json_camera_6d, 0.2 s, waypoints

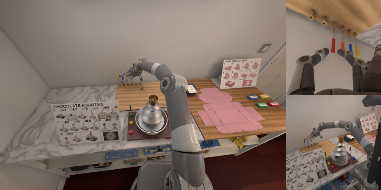R -106 -203 1074, -38 11 92, -83 39 -40, 26, tips 0 -26 176, 30 125 157, 0 23 178, -30 122 159. Base. Camera 782, 0 -70 -71
{"arm": {"position": [-0.106, -0.203, 1.074], "rotation": [0.404, 0.913, 0.055, -0.831, 0.392, -0.396], "gripper": 0.026, "thumb": [0.000, -0.026, 0.176], "index": [0.030, 0.125, 0.157], "middle": [0.000, 0.023, 0.178], "ring": [-0.030, 0.122, 0.159]}, "base": [0.000, 0.000, 0.000]}

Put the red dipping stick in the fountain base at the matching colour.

{"arm": {"position": [-0.112, -0.201, 1.089], "rotation": [0.403, 0.913, 0.058, -0.831, 0.392, -0.394], "gripper": 0.026, "thumb": [0.000, -0.025, 0.175], "index": [0.030, 0.124, 0.157], "middle": [0.000, 0.024, 0.178], "ring": [-0.030, 0.125, 0.156]}, "base": [0.000, 0.000, -0.001]}
